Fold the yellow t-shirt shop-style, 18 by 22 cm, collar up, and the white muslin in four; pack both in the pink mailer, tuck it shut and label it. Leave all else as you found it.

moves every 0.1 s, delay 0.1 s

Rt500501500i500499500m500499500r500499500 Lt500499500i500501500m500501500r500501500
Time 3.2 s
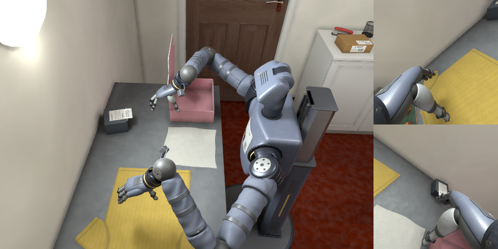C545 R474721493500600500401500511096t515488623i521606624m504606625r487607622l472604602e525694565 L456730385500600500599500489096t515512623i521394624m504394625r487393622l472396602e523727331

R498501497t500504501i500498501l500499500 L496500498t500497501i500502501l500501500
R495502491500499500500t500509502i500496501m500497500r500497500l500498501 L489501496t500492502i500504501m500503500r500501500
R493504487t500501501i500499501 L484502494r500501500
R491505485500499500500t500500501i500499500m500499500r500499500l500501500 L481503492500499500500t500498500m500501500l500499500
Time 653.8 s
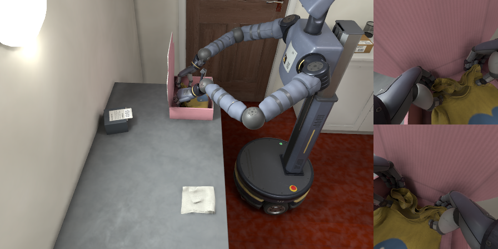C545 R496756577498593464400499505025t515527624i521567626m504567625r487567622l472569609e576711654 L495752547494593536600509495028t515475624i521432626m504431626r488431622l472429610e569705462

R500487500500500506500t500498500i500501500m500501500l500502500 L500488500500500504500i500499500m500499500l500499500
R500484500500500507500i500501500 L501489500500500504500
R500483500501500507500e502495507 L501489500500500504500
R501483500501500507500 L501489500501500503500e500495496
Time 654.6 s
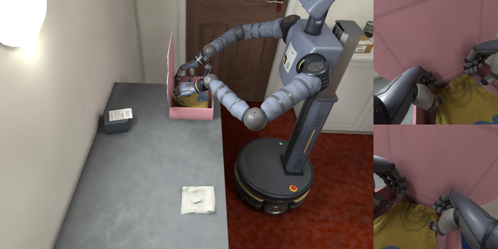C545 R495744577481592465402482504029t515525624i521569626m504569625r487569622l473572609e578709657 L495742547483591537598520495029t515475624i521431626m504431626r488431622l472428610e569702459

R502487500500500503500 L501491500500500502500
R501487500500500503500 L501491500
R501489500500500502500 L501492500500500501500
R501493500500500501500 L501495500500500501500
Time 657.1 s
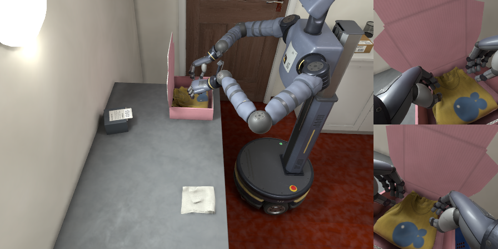C545 R514739577485593465401486505012t515533624i521560625m504561625r487560622l473562609e583708665 L513739547489592536599514496013t515466624i521440625m504437625r488440622l472438610e573702453

R511507499500499497500t500502500i500499500m500499500 L510506499m500504500
R506504500t500507499i500497500m500497500 L506504500500500499500t500497500i500502500m500501500
R502501500500500500500t501511496i500495498m500496499 L502502500t500499500i500500501m500501500
Rt500498501i500500501m500498500
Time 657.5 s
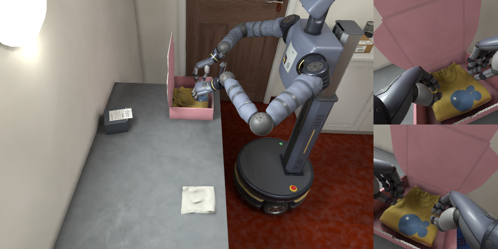C545 R518741577489593465401490504005t515538623i521557625m504559625r487558622l473560609e585709665 L517741546491593536599511496006t515464624i521443625m504442625r488442622l473440610e574703452

Rt500499500i500500501m500500501 Li500499500
Rt499493502i500503501m500502501 L500500500499501500500
R499501500502496499500t499496501i500501500m500500501 L499501500497505499500
R498502500505492499500 L499502500495508499500
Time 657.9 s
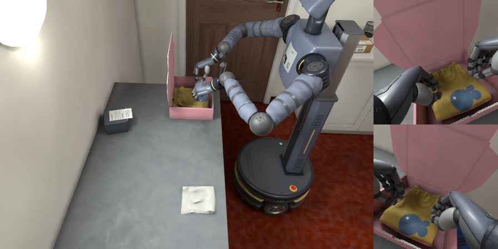C545 R518742577488593465401489504002t515540623i521556625m504558625r487558622l473560609e585709665 L517742546492593536599511495006t515463624i521443626m504442625r488442622l473440610e574703452

R498503500506490499500 L498503499494510499500
R498504500506489498500 L498503499494511500500
R498504500506489499500 L498504499494511500500
R498505500506489500500 L498505499494510500500
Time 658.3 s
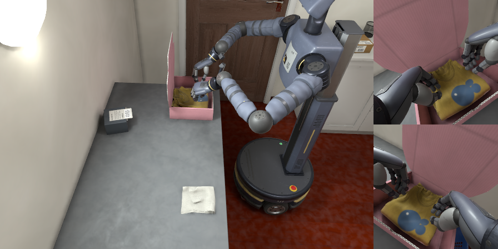C545 R518743577495596472401492490006t515537624i521557625m504557626r487558622l473560609e583706665 L516743546497596529598509480006t515463624i521442625m504442625r488442622l473440610e573700452

R498506501506490500500 L497506499494510501500
R498506501506490500500 L498506499494510501500
R498507500506491500500 L498507499494509501500e496492502
R498508500506492501500e495494498 L498507499495509501500
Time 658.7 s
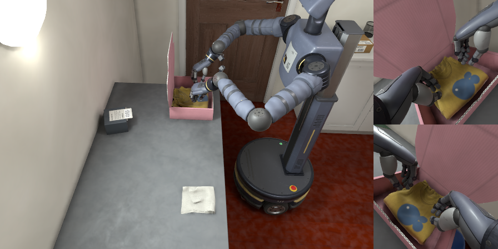C545 R517746578499598480404494473006t515537624i521557625m504557626r487558622l473560609e582704665 L515746545501598520593506465006t515463624i521442625m504442625r488442622l473440610e572698453

R498508501505492501500 L497508498495508501500
R497508502504493501500 L497508499496507502500
R497509501504493501500 L497510499496506502500
R497510501504494502500 L497510499497506502500
